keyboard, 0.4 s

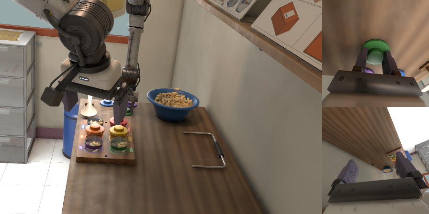R -87 302 677, 9 95 30, -95 0 31, 94. L -71 753 1713, 0 100 0, -99 0 -13, 39. Base. Camera 775, 5 39 92, 99 -13 0

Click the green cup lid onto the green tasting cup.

L> r23 x5
